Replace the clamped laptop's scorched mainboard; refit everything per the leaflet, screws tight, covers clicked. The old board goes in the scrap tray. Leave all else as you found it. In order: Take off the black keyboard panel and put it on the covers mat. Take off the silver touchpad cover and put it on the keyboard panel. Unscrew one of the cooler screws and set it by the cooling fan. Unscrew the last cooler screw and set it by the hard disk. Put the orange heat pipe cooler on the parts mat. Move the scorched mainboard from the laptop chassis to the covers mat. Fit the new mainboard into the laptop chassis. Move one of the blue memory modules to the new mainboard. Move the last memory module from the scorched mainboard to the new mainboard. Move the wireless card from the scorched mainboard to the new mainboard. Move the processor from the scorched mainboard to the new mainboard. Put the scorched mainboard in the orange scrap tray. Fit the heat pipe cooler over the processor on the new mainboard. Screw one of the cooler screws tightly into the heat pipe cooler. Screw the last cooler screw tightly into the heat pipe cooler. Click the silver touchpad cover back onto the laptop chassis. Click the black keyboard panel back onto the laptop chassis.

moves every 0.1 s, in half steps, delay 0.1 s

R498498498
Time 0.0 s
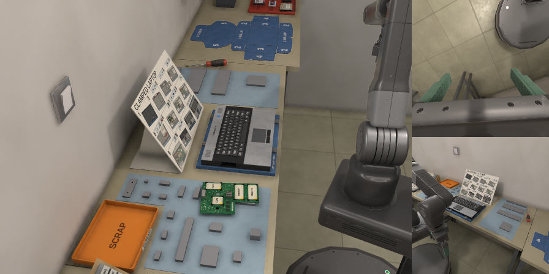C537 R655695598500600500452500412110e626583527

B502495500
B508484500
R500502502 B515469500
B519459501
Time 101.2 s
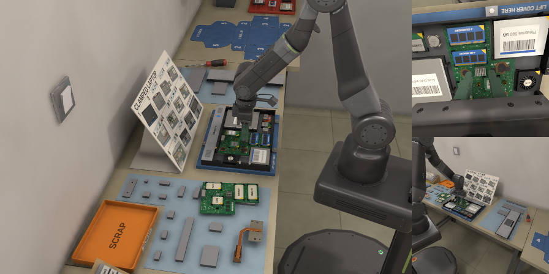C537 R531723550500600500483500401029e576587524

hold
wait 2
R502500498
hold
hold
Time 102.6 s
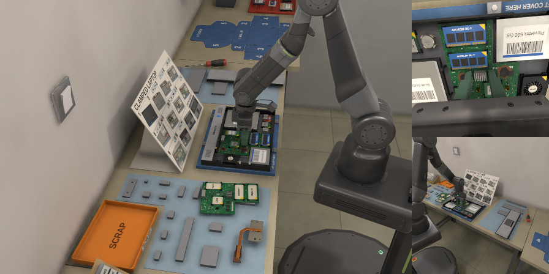C537 R531728550500600500485500401029e572590525

R502500500500500500471
hold
hold
hold
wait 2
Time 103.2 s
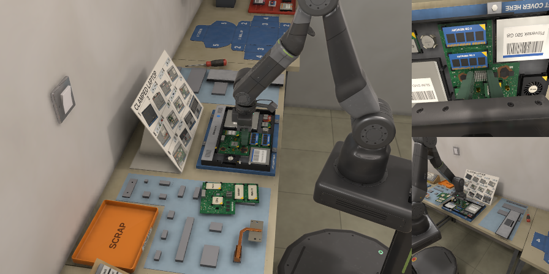C537 R531728550500600500485500401021e572590525

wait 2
R502490500
R502480500
R502470502
R504466510
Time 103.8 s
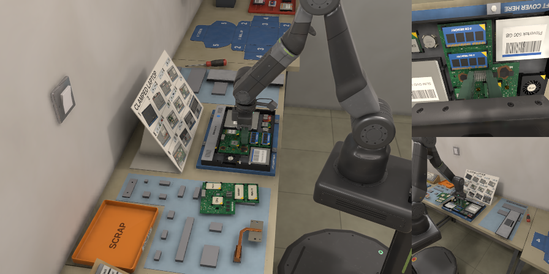C537 R531726550501600500484500401021e573589525

R508468534
R512472562
R516484586
R518494598
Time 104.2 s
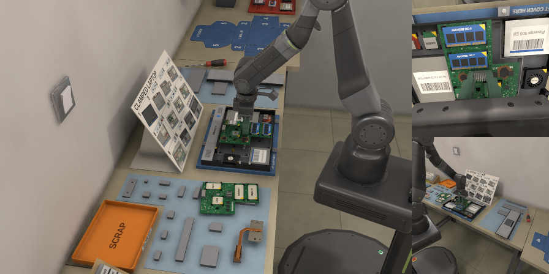C537 R532720557500600500485500401021e579587527

R518498600
R520498600
R520498602
R520498602500502500500
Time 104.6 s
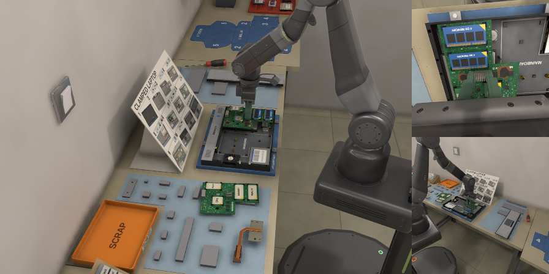C537 R536719579500600500485500401021e578589538

R520498602
R520498600
R518498600
R518498600
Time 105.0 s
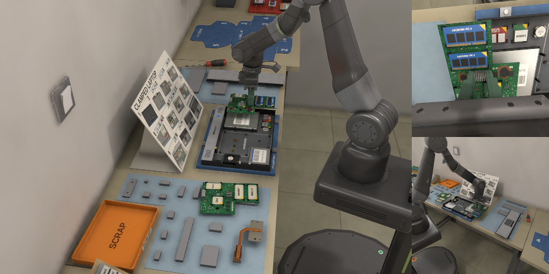C537 R540719601500600499484499401021e578593551

R520500600
R520506596
R516526578
R510546556502502500500
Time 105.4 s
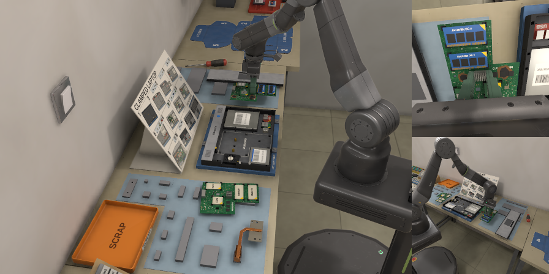C537 R544720623500600499484499401021e577599563

R504546528
R502534510
R502516500
hold
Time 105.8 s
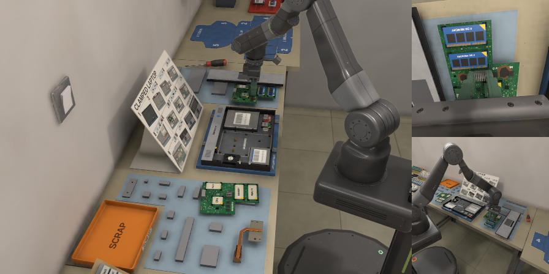C537 R545729631500600500483500401021e574606571

R500498496
hold
hold
hold
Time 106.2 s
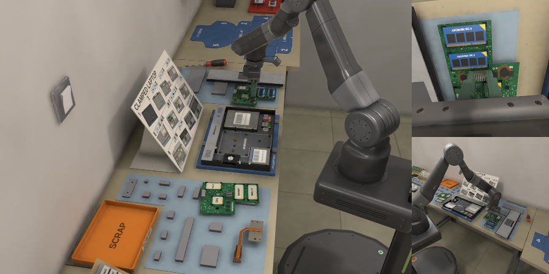C537 R545730631500600500483500401021e574606572

hold
R500496496
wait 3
R502502498
R502508498
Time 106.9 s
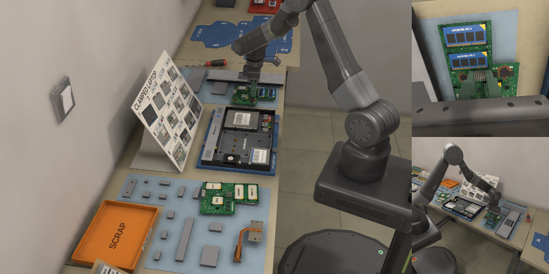C537 R545730631500600500483500401021e574606572

R502512498500498500500
R500510498
R500504498
hold
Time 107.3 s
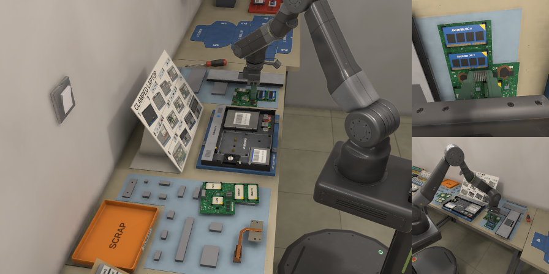C537 R545732631500600500484500401021e573607573

hold
hold
R502498498500500502510
R502498498500500500509
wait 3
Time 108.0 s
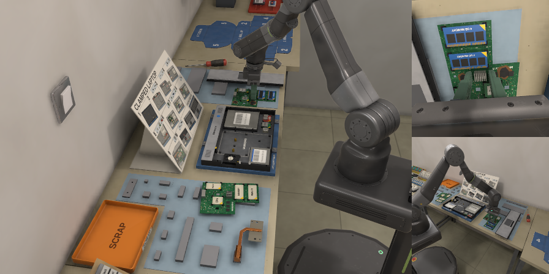C537 R545732631501600500484500401030e573607573

hold
R500482496
R500466492
R496448474
R490442450500498500500
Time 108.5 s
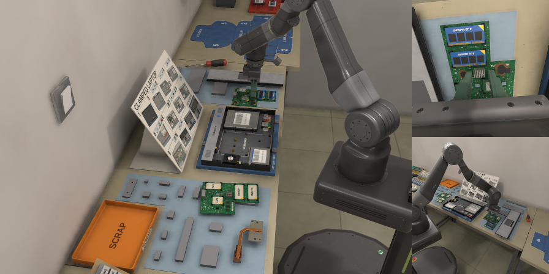C537 R545728630500600500484500401030e574605571

R484452422
R480472402500498500500
R478488394500498500500
R478496394500498500500
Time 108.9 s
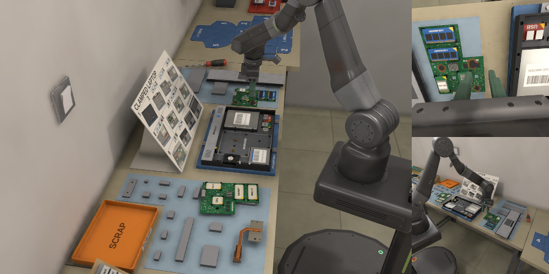C537 R542719613500600500485500401030e577597559

R480500394500498500500
R478498394
R478498392498496502500
R480498392
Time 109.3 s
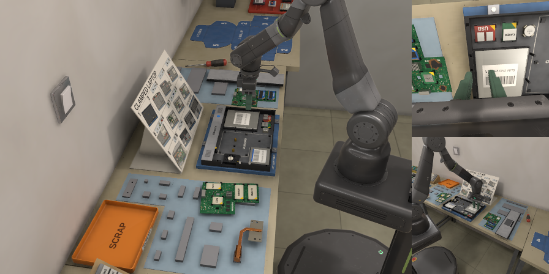C537 R537719590500600501486501401030e577591545

R480498394500498500500
R478500394500498500500
R478500394
R480498394498498500500
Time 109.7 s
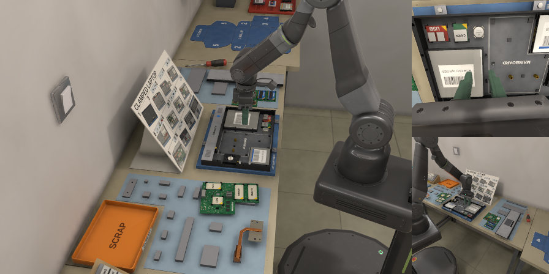C537 R532719567500600501488501401030e577588533

R480498394498496500500
R478500394
R478500394
R478498396498498500500
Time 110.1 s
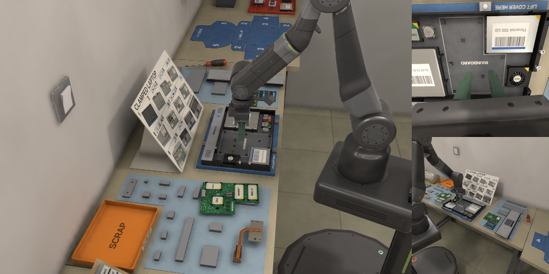C537 R527719543500600501490501401030e577587522

R478498396498496500500
R478498394
R478500394500498502500
R478500396
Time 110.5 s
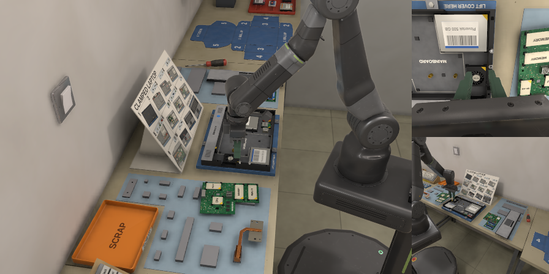C537 R523719521500600501492501400030e577586511

R476500396498498500500
R478502396498496500500
R478508402
R482516412498498500500
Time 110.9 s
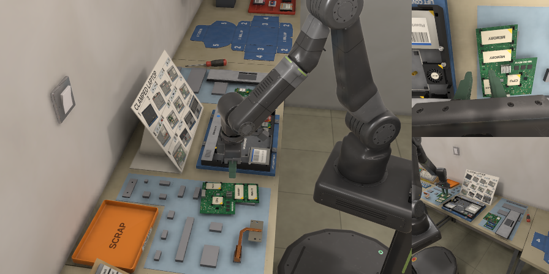C537 R518720498500600501494501400030e576588501

R488522440
R494524470
R498516490
hold
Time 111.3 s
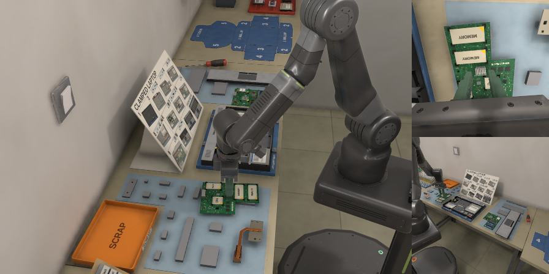C537 R515725487500600501494501400030e571592493

hold
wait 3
R502500504
hold
hold
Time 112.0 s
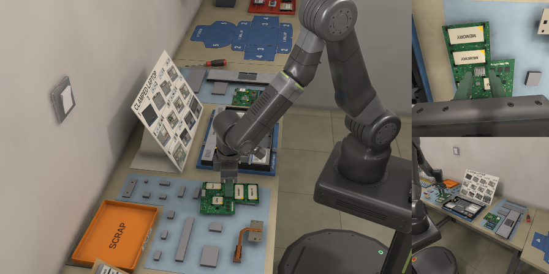C537 R515725487500600500494500400030e571592493

R502498502
hold
R502500502
R502510500
R500518500
R500522500
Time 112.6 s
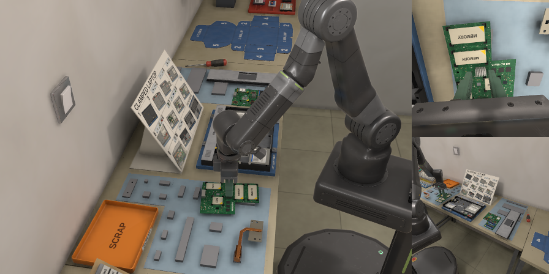C537 R515726487500600500494500400030e570593493

R502520502
hold
R502502502
hold
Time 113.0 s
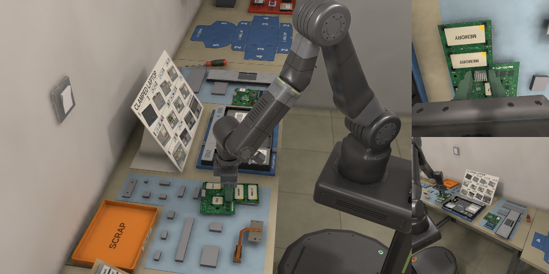C537 R515730487500600500494500400030e567595492

R502500500500500500471
hold
hold
hold
hold
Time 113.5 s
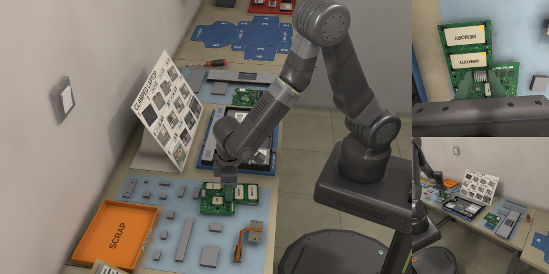C537 R515730487500600500494500400021e567595491

hold
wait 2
R500482502
R502464508
R510450532
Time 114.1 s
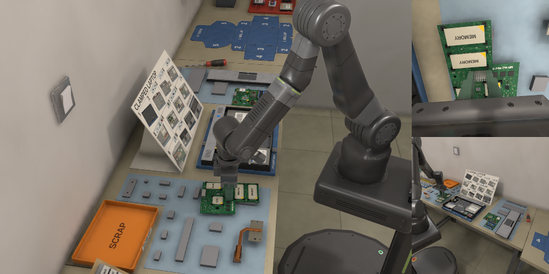C537 R515729487500600500494500400021e568594492

R518446560500502500500
R524460586500504500500
R526482602500506500500
R528496608500506500500
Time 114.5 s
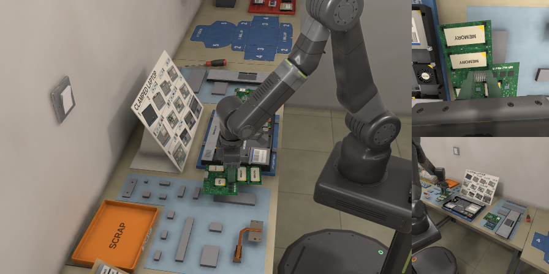C537 R518719498500600500493500400021e576588500

R530498610502506500500
R530498610502506500500
R528498610502506500500
R528498610502506500500
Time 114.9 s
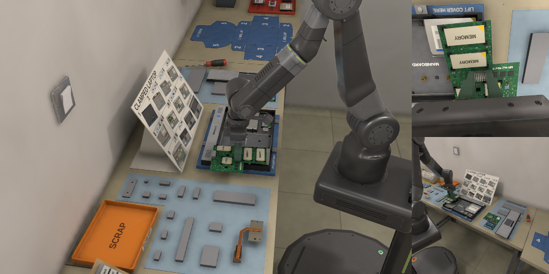C537 R524719522500600499488500401021e578586511

R530500608502504500500
R526510594500504500500
R520520576500504500500
R512524546
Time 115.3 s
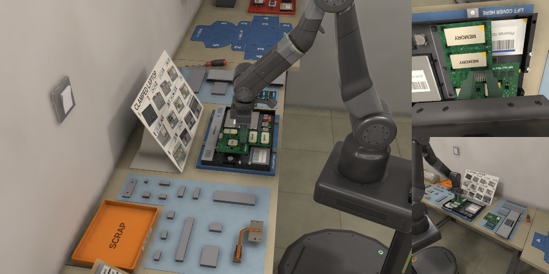C537 R530720544500600499485499401021e579586521

R504522518
R502514502502500500500
hold
hold
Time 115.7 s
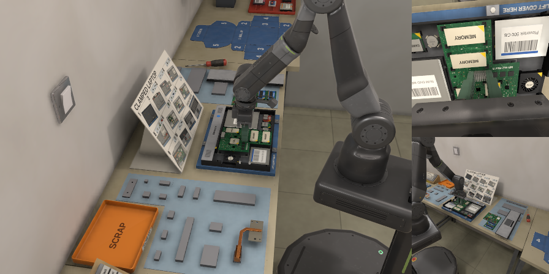C537 R531724550500600500484500401021e575588525

hold
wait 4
R502506498
R502512498
R502512500
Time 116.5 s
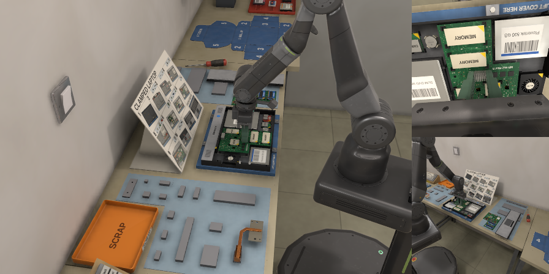C537 R531726550500600500484500401021e574588525

R500508500
hold
hold
hold
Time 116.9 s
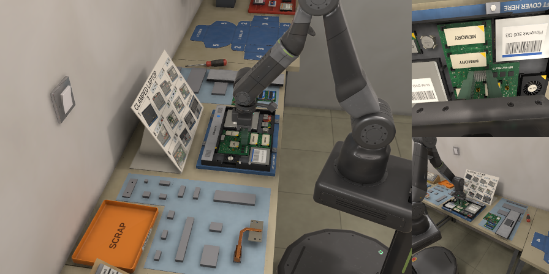C537 R531727550500600500484500401021e572589525

R502500500
R502504500
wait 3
R502500500500500500510
R502498500500500500509
hold
hold
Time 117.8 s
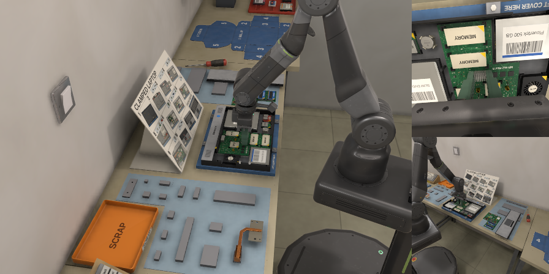C537 R531728550500600500484500401021e572590525

hold
hold
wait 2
R502486500
R504470508
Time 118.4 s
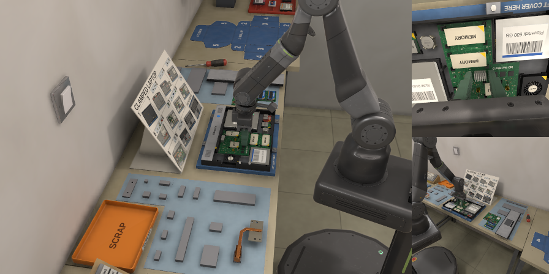C537 R531727550500600500484500401030e572590525

R516464534500500498500
R528468562498500494540
R536478584498500492500
R540490596500500492500
